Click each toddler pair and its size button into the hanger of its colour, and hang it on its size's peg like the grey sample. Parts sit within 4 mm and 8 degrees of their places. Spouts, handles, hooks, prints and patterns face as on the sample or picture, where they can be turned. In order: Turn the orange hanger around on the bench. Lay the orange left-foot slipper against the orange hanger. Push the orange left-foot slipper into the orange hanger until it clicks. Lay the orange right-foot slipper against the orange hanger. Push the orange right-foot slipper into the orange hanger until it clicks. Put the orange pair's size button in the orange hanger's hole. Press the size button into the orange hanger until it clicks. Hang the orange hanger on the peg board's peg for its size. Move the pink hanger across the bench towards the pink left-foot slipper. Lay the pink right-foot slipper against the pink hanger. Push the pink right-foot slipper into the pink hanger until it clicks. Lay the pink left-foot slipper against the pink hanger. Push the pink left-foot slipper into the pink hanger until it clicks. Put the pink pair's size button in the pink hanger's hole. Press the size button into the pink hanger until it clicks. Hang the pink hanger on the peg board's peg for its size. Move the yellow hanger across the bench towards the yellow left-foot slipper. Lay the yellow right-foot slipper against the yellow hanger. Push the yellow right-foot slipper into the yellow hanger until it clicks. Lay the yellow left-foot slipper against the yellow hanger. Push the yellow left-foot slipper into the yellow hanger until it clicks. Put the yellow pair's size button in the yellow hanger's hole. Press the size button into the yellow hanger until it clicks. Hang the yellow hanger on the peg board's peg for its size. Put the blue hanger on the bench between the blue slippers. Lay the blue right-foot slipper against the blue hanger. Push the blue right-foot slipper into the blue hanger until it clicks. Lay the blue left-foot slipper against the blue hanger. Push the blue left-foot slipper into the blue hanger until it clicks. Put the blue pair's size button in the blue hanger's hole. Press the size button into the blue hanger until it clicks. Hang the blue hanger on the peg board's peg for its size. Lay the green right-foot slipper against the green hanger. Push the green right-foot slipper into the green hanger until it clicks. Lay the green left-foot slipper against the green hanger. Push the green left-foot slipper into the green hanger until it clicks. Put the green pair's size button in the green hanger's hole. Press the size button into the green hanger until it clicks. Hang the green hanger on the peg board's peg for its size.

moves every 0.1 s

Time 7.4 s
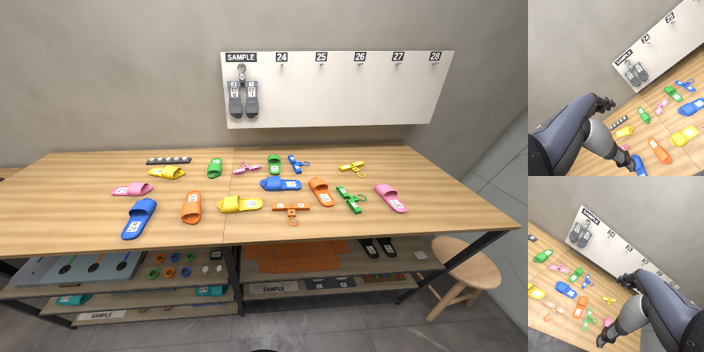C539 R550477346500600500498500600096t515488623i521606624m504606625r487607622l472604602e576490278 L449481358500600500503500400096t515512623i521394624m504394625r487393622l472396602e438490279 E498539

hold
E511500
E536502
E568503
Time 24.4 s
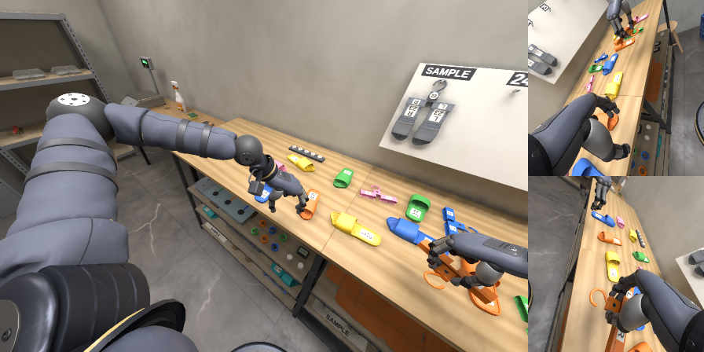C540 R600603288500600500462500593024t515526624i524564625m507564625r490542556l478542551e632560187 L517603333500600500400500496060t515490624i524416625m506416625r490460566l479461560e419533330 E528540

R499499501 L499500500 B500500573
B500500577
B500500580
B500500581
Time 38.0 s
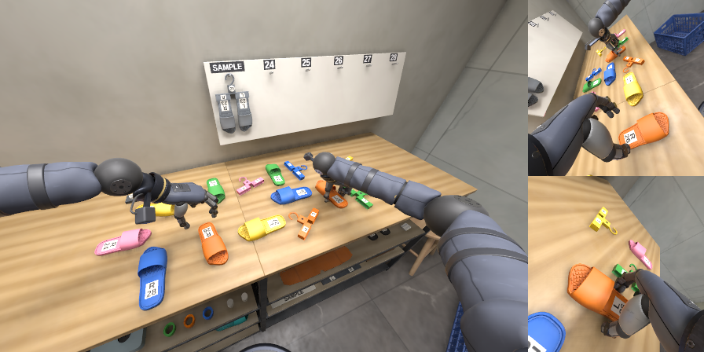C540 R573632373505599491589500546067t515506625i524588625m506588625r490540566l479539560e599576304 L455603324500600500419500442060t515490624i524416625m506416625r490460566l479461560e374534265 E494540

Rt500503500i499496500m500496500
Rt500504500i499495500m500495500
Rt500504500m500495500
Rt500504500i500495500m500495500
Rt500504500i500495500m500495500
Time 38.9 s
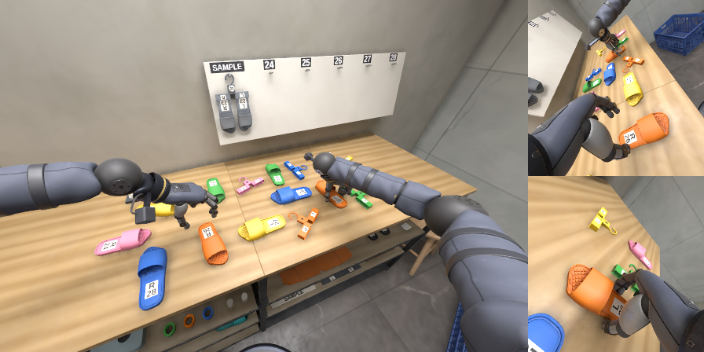C540 R573632373505599491589499546058t515510625i524583625m507581626r490540566l479539560e599576304 L455603324500600500419500442060t515490624i524416625m506416625r490460566l479461560e373534265 E494540

hold
Ri500495500
hold
Ri500495500
Rt500502500i500499500m499498500
Rt501508500i500497500m499496499r500500499l500500498
Rt501513499i500494500m500494499r500500497l500500497
R499500500t501513499i500493500m500494499l501500497
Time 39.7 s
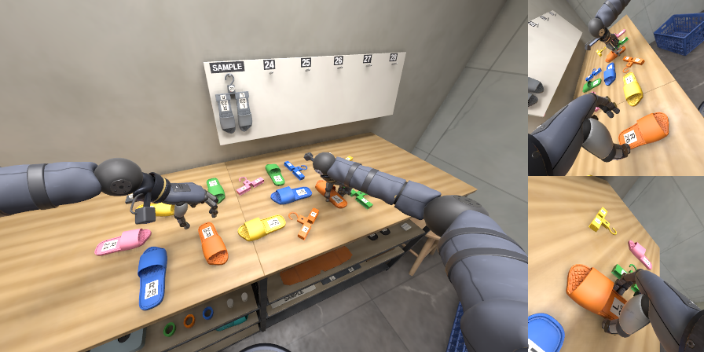C540 R573632373505599491589499546055t515512625i524582625m506580625r490540565l479539558e599576304 L455603324500600500419500442060t515490624i524416625m506416625r490460566l479461560e374534265 E494540

R499492500t500512498i499491499m500492498r500500497l501501497
R499483501t500512499i499490499m500491498r500500497
R499472502500496501500t500512499l500500498
R498468501500489502500i500493499m500494499r500500497l500500498e511482497 L501500500
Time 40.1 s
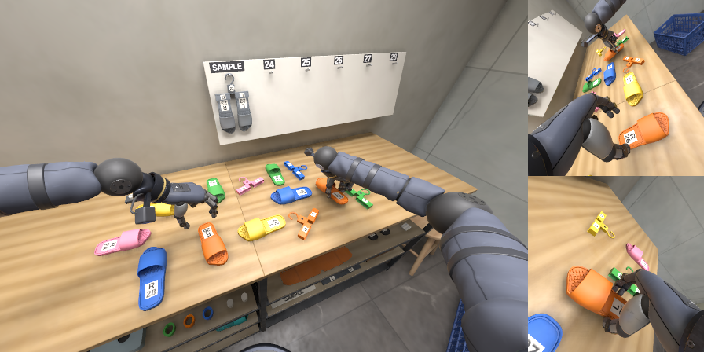C540 R572625374505599491588500548050t515513624i523578625m506577625r490540561l479540555e600573304 L455603324500600500419500442060t515490624i524416625m506416625r490460566l479461560e373534264 E494540

R498473497500477503500 L509502502
R498482493500467504500t501512499r500501497l500501498 L519504506499499499500
R498489489500462505500 L531507511498498498500
R498493487500461505500t501514498i499493499m500493499l500501498 L541510514497497497500e529493536
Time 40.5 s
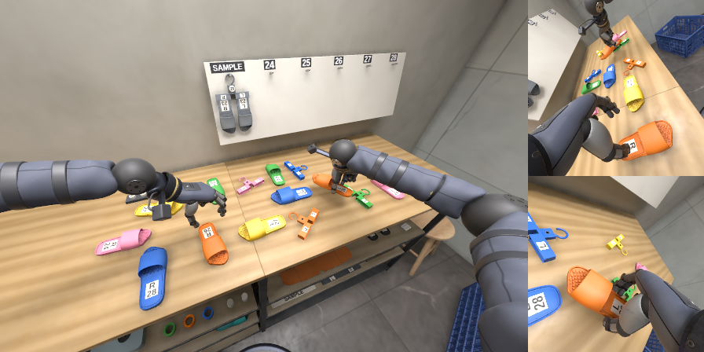C540 R571616371503600493559504581048t515514624i524577625m506576625r490541558l479541553e612568296 L462605327502600498420500441060t515490624i524416625m506416625r490460566l479461560e379533272 E494540

R498496486500461504500r500501498 L549512516497496497500e538494542
R497497486501461504500 L554513518496496496500e543499543
R497498487501461504500 L557513520496495495500e546504541
R497499487501461504500r499502499l500501499 L557514520495495495500e548509537
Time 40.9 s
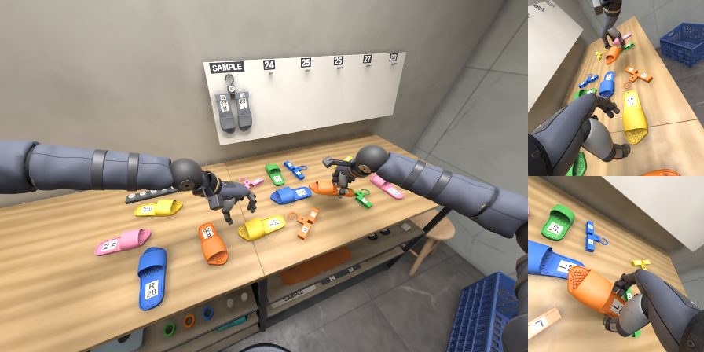C540 R570615365502600495503505600045t515516624i523576625m507575625r490542556l478541551e623566283 L485611334507599492423501436060t515490624i524416625m506416625r490460566l479461560e397532290 E494540

R497499487501460504500 L558514520495495495500e549512533
R497499487502460504500 L557514520495495495500e550516529
R498500488502461504500 L556513520496495495500
R498501489502461503500 L554513519496495495500
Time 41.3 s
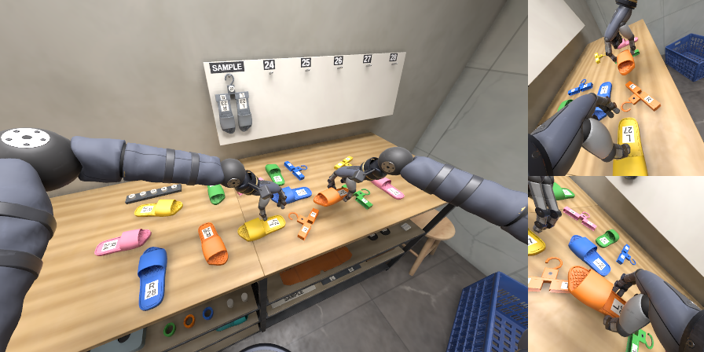C540 R568615360499600498446502584044t515517624i523576625m507575625r490543555l478542551e628564275 L511617342515598485428500431060t515490624i524416625m506416625r490460566l479461560e418539303 E494540

R497501489502461503500 L549512517497496496500
R497501488502461502500 L541510515498497497500e539517510
R497502488503460502500 L529507511498498498500
R497502488503460502500 L519504508499498499500
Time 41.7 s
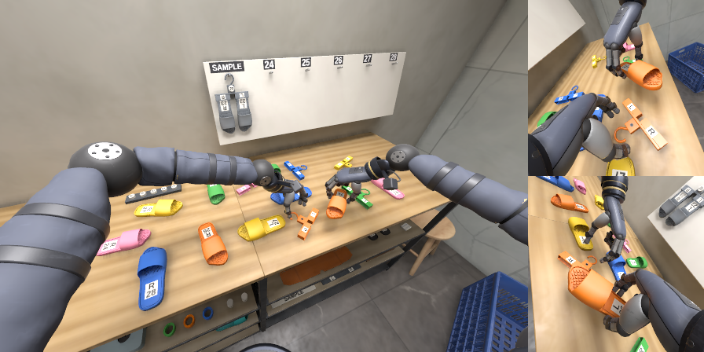C540 R567615355497600500409497540044t515517624i523576625m507575625r490543555l478542551e626566277 L529621348520596481431500428060t515490624i524416625m506416625r490460566l479461560e434547308 E494540

R496502487503460501500e489504517 L509502504
R496502487503460501500
R496503487504461501500
R497504486504461500500
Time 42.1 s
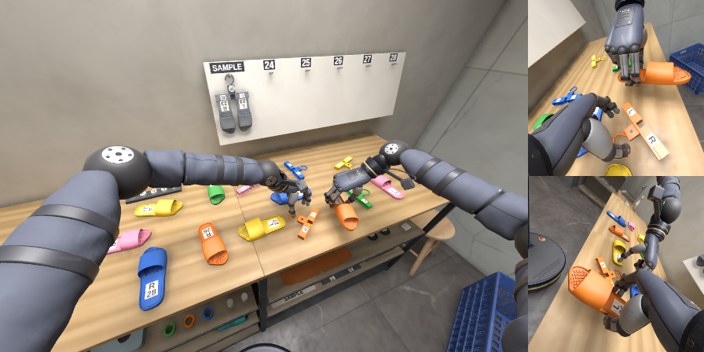C540 R566616349494600503402494482044t515517624i523576625m507575625r490543555l478542551e622569284 L532622349520596481432500427060t515490624i524416625m506416625r490460566l479461560e437548308 E494540

R497504486504461500500
R496504486504462500500
R496505486504466499500e489501513
R497504488503471499500e491498511
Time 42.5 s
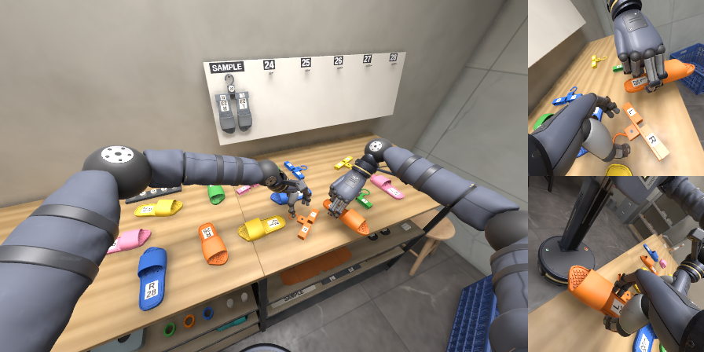C540 R564618343492600505427497432044t515517624i523576625m507575625r490543555l478542551e616571290 L532622349520596481432500427060t515490624i524416625m506416625r490460566l479461560e437548308 E494540

R498503490502479499500
R498503492501486499500
R499501496501493500500t499511499
hold
